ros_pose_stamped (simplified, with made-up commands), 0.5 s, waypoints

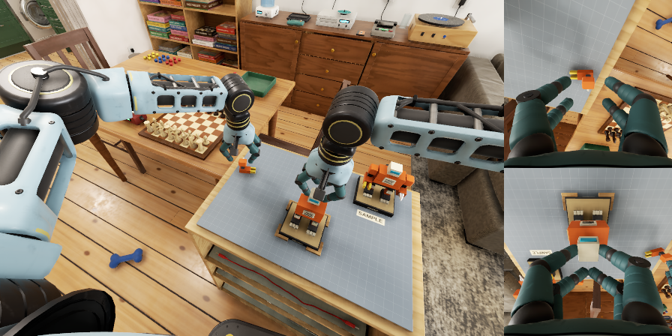R 449 -54 174, 14 -2 -99, 18 98 1, 23, tips 19 -19 131, 19 20 131, -19 8 127, -19 -7 127. L 566 173 114, 14 2 -99, -14 99 0, 46, tips 18 31 131, 19 -31 131, -19 -31 131, -19 31 131. Base. Camera 130 21 575, 64 17 -75, 26 -97 0
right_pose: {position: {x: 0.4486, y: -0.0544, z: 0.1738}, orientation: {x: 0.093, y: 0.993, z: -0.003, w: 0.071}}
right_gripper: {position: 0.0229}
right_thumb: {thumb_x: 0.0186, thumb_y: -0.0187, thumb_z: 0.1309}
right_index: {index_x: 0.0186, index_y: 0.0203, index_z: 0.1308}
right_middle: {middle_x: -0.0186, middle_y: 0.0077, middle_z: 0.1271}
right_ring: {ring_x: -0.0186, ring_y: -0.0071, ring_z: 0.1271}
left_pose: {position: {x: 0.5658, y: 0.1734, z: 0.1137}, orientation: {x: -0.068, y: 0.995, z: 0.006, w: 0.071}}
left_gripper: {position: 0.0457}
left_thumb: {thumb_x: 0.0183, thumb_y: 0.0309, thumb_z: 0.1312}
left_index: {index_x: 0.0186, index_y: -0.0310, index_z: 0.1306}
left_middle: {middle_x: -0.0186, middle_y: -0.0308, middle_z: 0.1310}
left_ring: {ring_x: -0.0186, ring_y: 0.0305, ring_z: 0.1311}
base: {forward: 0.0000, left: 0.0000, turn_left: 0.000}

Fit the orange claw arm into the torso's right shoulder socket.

right_pose: {position: {x: 0.4462, y: -0.0528, z: 0.1713}, orientation: {x: 0.088, y: 0.993, z: -0.001, w: 0.075}}
right_gripper: {position: 0.0090}
right_thumb: {thumb_x: 0.0185, thumb_y: -0.0163, thumb_z: 0.1303}
right_index: {index_x: 0.0196, index_y: 0.0146, index_z: 0.1293}
right_middle: {middle_x: -0.0186, middle_y: 0.0146, middle_z: 0.1294}
right_ring: {ring_x: -0.0186, ring_y: -0.0138, ring_z: 0.1295}
left_pose: {position: {x: 0.5639, y: 0.1736, z: 0.0802}, orientation: {x: -0.068, y: 0.995, z: 0.006, w: 0.071}}
left_gripper: {position: 0.0423}
left_thumb: {thumb_x: 0.0184, thumb_y: 0.0250, thumb_z: 0.1312}
left_index: {index_x: 0.0186, index_y: -0.0257, index_z: 0.1306}
left_middle: {middle_x: -0.0186, middle_y: -0.0250, middle_z: 0.1310}
left_ring: {ring_x: -0.0186, ring_y: 0.0247, ring_z: 0.1312}
base: {forward: -0.0001, left: 0.0001, turn_left: 0.000}
